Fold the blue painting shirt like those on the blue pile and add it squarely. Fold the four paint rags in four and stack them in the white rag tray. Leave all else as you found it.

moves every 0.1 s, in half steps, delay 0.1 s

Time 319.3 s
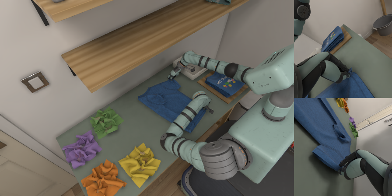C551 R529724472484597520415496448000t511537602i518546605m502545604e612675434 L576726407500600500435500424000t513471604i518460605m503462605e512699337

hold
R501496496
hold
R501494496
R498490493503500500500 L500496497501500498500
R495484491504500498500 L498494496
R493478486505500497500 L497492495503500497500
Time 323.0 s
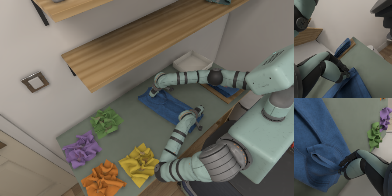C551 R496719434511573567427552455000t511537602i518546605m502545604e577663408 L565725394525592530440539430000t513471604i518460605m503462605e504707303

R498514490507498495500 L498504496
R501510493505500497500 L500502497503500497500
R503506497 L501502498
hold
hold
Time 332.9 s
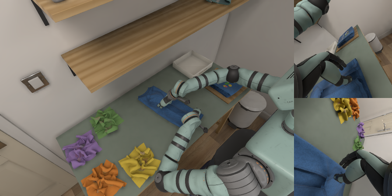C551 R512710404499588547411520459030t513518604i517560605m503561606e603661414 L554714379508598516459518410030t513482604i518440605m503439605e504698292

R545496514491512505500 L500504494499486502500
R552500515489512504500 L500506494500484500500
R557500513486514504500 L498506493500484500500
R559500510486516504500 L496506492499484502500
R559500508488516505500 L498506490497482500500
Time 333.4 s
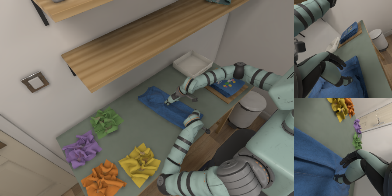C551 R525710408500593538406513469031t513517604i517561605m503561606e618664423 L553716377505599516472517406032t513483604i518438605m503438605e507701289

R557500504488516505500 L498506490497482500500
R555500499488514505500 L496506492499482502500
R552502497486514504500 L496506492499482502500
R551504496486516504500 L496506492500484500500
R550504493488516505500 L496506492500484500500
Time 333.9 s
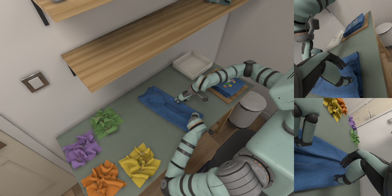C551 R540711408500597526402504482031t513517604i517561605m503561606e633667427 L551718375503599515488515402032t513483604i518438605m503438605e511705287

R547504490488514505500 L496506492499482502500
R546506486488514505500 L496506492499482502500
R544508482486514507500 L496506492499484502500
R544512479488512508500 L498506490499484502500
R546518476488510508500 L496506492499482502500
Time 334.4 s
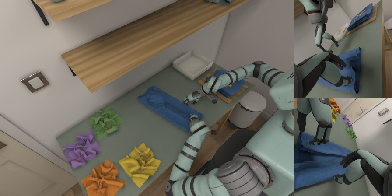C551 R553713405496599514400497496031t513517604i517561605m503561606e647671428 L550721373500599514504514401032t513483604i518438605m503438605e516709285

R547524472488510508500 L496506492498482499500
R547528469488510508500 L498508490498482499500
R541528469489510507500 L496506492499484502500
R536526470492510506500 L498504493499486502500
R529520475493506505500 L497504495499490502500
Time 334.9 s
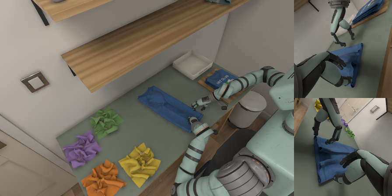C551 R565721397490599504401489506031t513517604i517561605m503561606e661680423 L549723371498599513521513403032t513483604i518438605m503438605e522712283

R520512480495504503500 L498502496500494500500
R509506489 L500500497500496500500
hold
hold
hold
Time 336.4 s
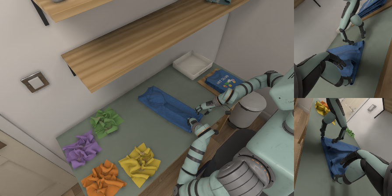C551 R568725394488599501401488509031t513517604i517561605m503561606e664683421 L548725371497599512525512404032t513483604i518438605m503438605e523713282

R500518497 L501516498
R501518498 L501518498
R501518498 L500520497
R500514497 L501516498
R500510497 L501510498
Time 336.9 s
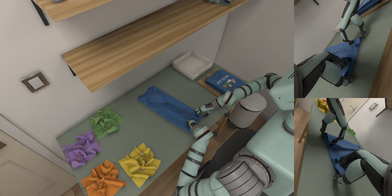C551 R568730394488599501401488509032t512517604i517561605m503561606e665686419 L548730370497599512525513404032t513483604i518438605m503438605e523713280

hold
R500508500
hold
hold
R497508500499500504500t501504500i500496500m500494499 L497506503504500501500t501496501i500505500m500505500
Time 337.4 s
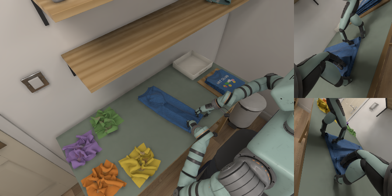C551 R568730394488599501401488509031t512518604i517561605m503561606e665686419 L548730370497599512525512404031t512482604i518438605m503438605e523713280

R493506502501500508500 L498506506506500502500
R492508501502500510500i500496501m500495500 L496506507509500502500i500505500m500505500
R490508502501500511500t501505500i500496500m500495500 L495508509512500502500t501494500i500505500m500505500
R490510502500502513500i500495500m500496500 L495510509513500503500t501492499i500505500m500505500
R489510504503502515500t502503500i500494500m500495500 L495512512515500504500t501490499i500505500m500505500
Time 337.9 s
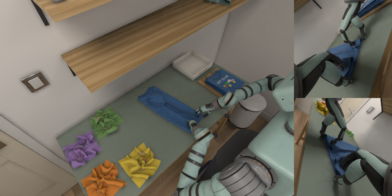C551 R567730393481598502402480509026t511515604i517555605m503553605e667688418 L548729371495598519524520405027t512485605i518446605m503446605e522712278

R489512504503500518500t502502500i500495500m500495500 L494512510517498504500i500506500m500505500
R489514504502500520500i500494500m500495500 L494512510519498505500i500506500m500505500e494496479
R492516504501500517500t502502500i500494500m500495500 L495512509517500504500t501494500i500506500m500505500
R495516503501500514500i500494500m500495500 L495512506513500503500t501495500i500506500m500505500
Ri500494500m500495500 Li500506499m500505500
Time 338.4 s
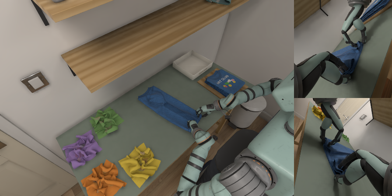C551 R566729393468595503406468509014t512520603i517547606m503546605e671691414 L548730373492594532524533409008t513474604i518454606m503453605e521712274

Ri500493499m500495500 L496510505504500501500t500498501i500507499m500505500
Ri500493498m500495500 Lt500498501m500506500
Rm500495500 Lt500498501i500505499m500506500
Rt501509499i499492497m501496498 Lm500506499
Rt502521494i498486493m501493495 Lt501487496i498511496m501507497
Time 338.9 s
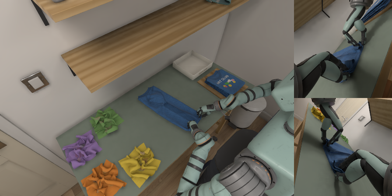C551 R565730394467594503406466509002t513524603i517538604m503540606e672692413 L548730373491594534523535409001t513471605i518457606m503458607e521712273

Rt503531486i497479487m501489492 Lt503474488i497519490m502511493
Rt503531486i497478486m501488493 Lt504465480i496526485m502515490
Lm502514491
R496508502i496477486m501487493 Lm503513492
Rt503531485
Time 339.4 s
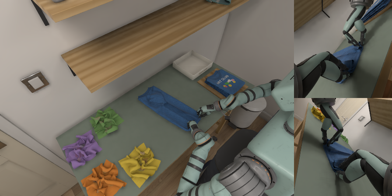C551 R565730394466594503406466509000t514527603i518539604m503539605e672692413 L548730373491594534523535409000t514469604i518457606m503459606e521712273

Lt504466481
L497506503m501514492
R497504503t504532484 L497502503497500500500
R497498503500500497500 L497496503496500499500
R496488502500500494500 L500486503494500498500
R497478500499502492500 L500478500491500498500m501514491
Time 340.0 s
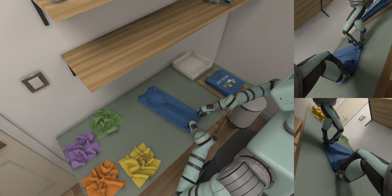C551 R565729394468595503406468509000t514528603i518539604m503539605e671691414 L547729374492595531524532408000t514469604i518457606m504459606e521712275

R501472498499502492500 L501472498491500498500
R503472497499500492500 L503472497491500498500
R503478497499500492500 L501478498493500499500
R501484498500500494500 L501484498496500499500
hold
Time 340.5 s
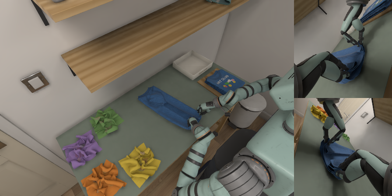C551 R565724394476597502404475510000t514528603i518539604m504538605e667687418 L547724373494597524524525406000t514469604i518457606m503460606e522712280

R500496497
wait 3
R501498498
R501496498
R503490497500500497500e495488509 L503490497497500500500
R504484495e493484512 L504484495496500499500
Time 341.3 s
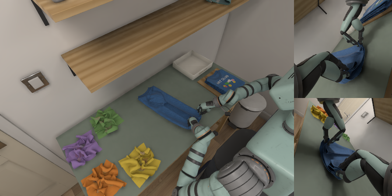C551 R565723394476597502403476510000t514528603i518539605m504539605e667686419 L548723373494597523524524406000t514469604i518457606m503460606e522713280

R506478492500500494500 L505476494496500499500
R508472491499500492500 L509470492493500499500
R508464491499500492500 L509464492491500498500
R509460489499500492500 L509462492491500498500e516504534
R509458489499498492500 L509460492491500498500
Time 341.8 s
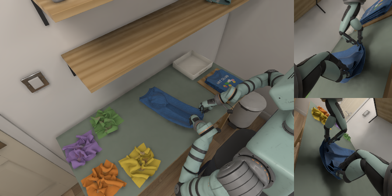C551 R567715392483599502402483510000t514528603i518539605m504539605e664680423 L550715372496599517524517405000t514469604i518457606m503460606e526714287

R508460491499498492500 L509460492491500498500
R506460492499500492500 L509458492493500499500
R508458491498500493500 L508458491493498499500
R508458491498500493500 L508460491493498499500e528500544
R506458492501500493500 L509460492493500499500e517494548
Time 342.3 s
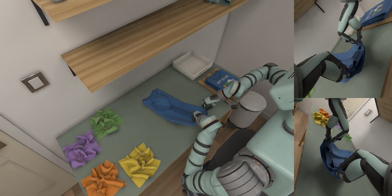C551 R570704390490599501401490509000t514528603i518539605m504538605e659671427 L552704369498600509525510404000t514469604i518457606m503460606e535716298

R505458494501500493500 L505458494493500499500e521492549
R502458494498500493500 L505458497496500499500e499482551
R501458496498500493500 L506456500496502499500e388430555
R500458497500500494500 L501458498493500499500e337390557
R497462497500500494500 L494462495491498498500e371386545
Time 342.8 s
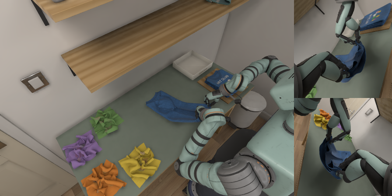C551 R571693389496600500401496510000t514528603i518539605m504538605e655660431 L553693369498600504525505403000t514469604i518457606m503460606e518702312

R500466497500500494500 L497466495493500496500e415404533
R503472497500500494500 L501470496494500498500
R503478497 L503478497
L503488497
L500494497
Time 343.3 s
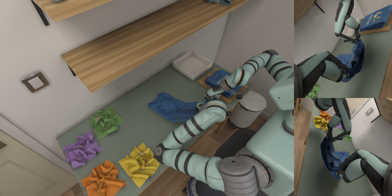C551 R571687389500600500400500510000t514528603i518539605m504539605e652654432 L553687369500600500525501403000t514469604i518457606m503460606e504685318

hold
hold
hold
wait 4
R495496503 L495496503e498498499
R487494510 L489494509e498502496
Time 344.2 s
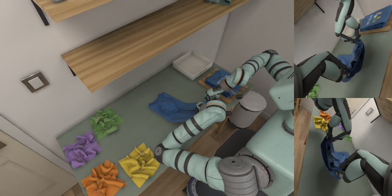C551 R570687390500600500400500509000t514528603i518539605m504539605e652654432 L552687369500600500525500403000t514469604i518457606m503460606e504684318

R479494516 L480494517502500501500e502508491
R474494522 L472494521e502512488
R470494527 L468494526503500500500e502512488
R466494529 L466494529504500501500e499508489
R464494530 L466494529e498506490
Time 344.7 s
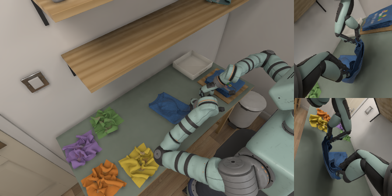C551 R562686396500600500400500509000t514528603i518539605m504539605e648655432 L545686376500600502525502403000t514469604i518457606m503460606e503686315

R464494530 L466494529504500501500e506512492
R464496530503500500500 L464496530e511518496
R466496529504500501500 L464496530e513516500
R464498530504500501500 L464496530e513512503
R464496530506500500500 L466496529e512508505
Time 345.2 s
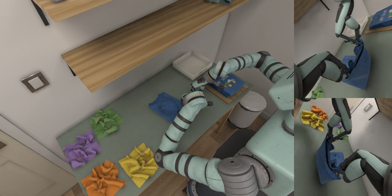C551 R552686405500600501400500509000t514528603i518539605m504539605e642656431 L534686385500600503525503403000t514469604i518457606m503460606e505689315

R466498529506502500500 L466498529
R466498529504502501500 L466498529
R464498530506500500500 L466498531
R466498529507500501500 L466498531499500502500
R466502529507500501500 L466502529
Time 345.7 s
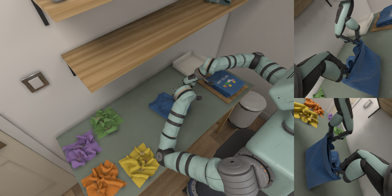C551 R541686414501600506400500510000t514528603i518539605m504539605e634656430 L524686394499600502525502403000t514469604i518457606m503460606e506688317

R464506530506500500500 L464504530500498500500
R466508529506500500500 L464506530
R466510529507500501500 L466510529498500499500e508500512
R466512529507500501500 L468512528497500500500
R468514526507500501500 L468514528
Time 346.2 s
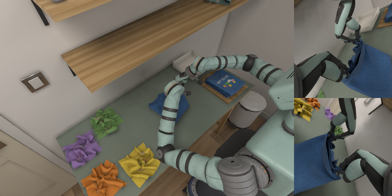C551 R531690423502599511400501509000t514528603i518540605m504539605e625657428 L514690402500600500525500403000t514469604i518457606m503460606e507687320

R471516525507500501500 L470516527499500502500
R472518524506500502500 L471518525497500500500
R472522524507500504500 L472522524497500500500
R474526522507500504500 L472524524497500500500
R474530522509500502500 L472528524496500499500
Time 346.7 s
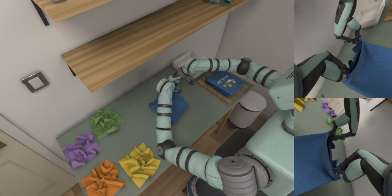C551 R522696430500599517400499509000t514528603i518540605m504539605e619661424 L505696410501600497525497403000t514469604i518457606m503460606e508685323

R475532521509500502500 L476532522496500499500
R477534518507500504500 L478534520497500500500
R480534517506500502500 L479534519497500500500
R483536517507502501500 L482534516495500503500
R484536513507502501500 L486536514493500505500
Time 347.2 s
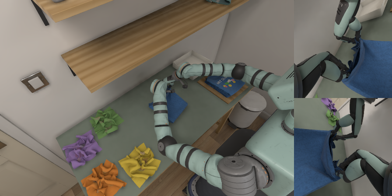C551 R516707436499597523401497510000t514528603i518540605m504539605e613665420 L498706416501600492525492403000t514469604i518457606m503460606e509683327

R485538511506500502500 L486540514493500505500
R488540511506500502500 L487538513495500506500
R489538509507500501500 L489536509495500506500
R492534506 L491534508495500506500
R495526503504500501500 L493526505496500505500
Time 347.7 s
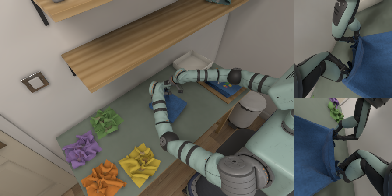C551 R512718439499596528401496509000t514528603i518540605m503539605e608669415 L494718419496599485525487404000t514469604i518457606m503461606e512682331

R497518500 L499516502497502503500
R500508500 L501508498
R501500498502500501500 L501500498
hold
R504496498
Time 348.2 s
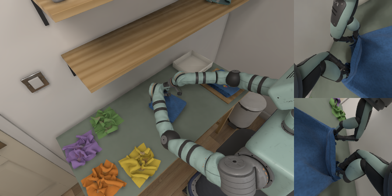C551 R511721440498595530401495509000t514528603i518540605m503539605e607671413 L493721420495599484525486404000t514469604i518457606m503461606e513681332

hold
hold
R503494497
R504494495
hold
hold
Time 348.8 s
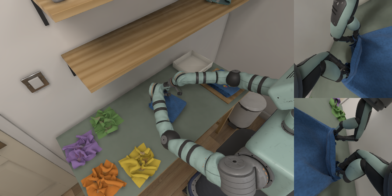C551 R511721440498595530401495509000t514528603i518540605m503539605e607671414 L493721420495599484525486404000t514469604i518457606m503461606e513681332

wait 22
R504500498 L503500497
R505506497 L504506495
R505512497 L504512495
R504514495 L504514495
R504512495 L505512497
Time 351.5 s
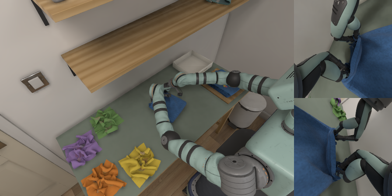C551 R512723439498596530401495509000t514528603i518540605m503539605e608672413 L494723419495599484525486404000t514469604i518457606m503461606e513683331

R504508495 L505508497
hold
R504498498
hold
hold
hold
